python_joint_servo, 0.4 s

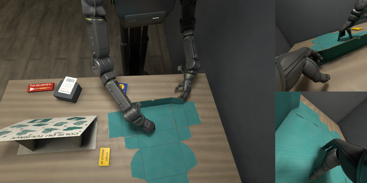R joints 28 10 -32 61 46 -51 -42, 548 -59 12, 1 1 -100, 58 81 1, 56, tips 11 -8 104, 12 83 106, 6 38 53, -9 36 47, -19 35 43. L joints -20 24 -6 107 49 -36 -1, 394 181 45, 11 -48 -87, -98 8 -16, 47, tips 13 -9 104, 18 -70 105, 3 -69 105, -10 -70 102, -23 -72 92. Torso joints 850. Base. Camera 675 -186 829, -41 13 -90, 23 97 4
right.servo_j([0.488, 0.167, -0.561, 1.070, 0.809, -0.896, -0.734])
right.gripper.move(0.056)
right.move_thumb(0.011, -0.008, 0.104)
right.move_index(0.012, 0.083, 0.106)
right.move_middle(0.006, 0.038, 0.053)
right.move_ring(-0.009, 0.036, 0.047)
right.move_little(-0.019, 0.035, 0.043)
left.servo_j([-0.343, 0.422, -0.102, 1.862, 0.862, -0.624, -0.021])
left.gripper.move(0.047)
left.move_thumb(0.013, -0.009, 0.104)
left.move_index(0.018, -0.070, 0.105)
left.move_middle(0.003, -0.069, 0.105)
left.move_ring(-0.010, -0.070, 0.102)
left.move_little(-0.023, -0.072, 0.092)
torso.move(0.850)
base.move(0.000, 0.000, 0.000)

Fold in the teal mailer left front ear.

right.servo_j([0.495, 0.154, -0.564, 1.015, 0.816, -0.877, -0.758])
right.gripper.move(0.041)
right.move_thumb(0.012, 0.003, 0.107)
right.move_index(0.013, 0.076, 0.108)
right.move_little(-0.018, 0.035, 0.043)
left.servo_j([-0.215, 0.315, -0.161, 1.799, 0.748, -0.613, -0.008])
left.gripper.move(0.051)
left.move_thumb(0.013, -0.008, 0.104)
left.move_index(0.017, -0.071, 0.105)
left.move_middle(0.003, -0.071, 0.105)
left.move_ring(-0.011, -0.071, 0.102)
torso.move(0.849)
